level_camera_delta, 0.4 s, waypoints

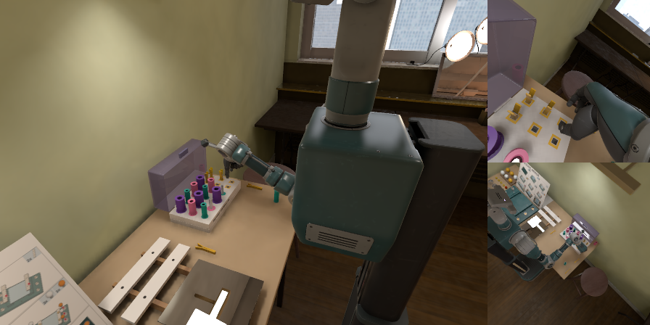R -66 599 969, -12 99 8, 29 -4 95, 23, tips 14 21 125, 15 73 125, 6 44 74, -10 40 66, -21 39 60. Base. Camera 687, 0 49 87, 100 1 0

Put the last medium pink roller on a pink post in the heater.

R513449514500456495502t500499500i500501500m500500500r500500500l500500500 B500500500
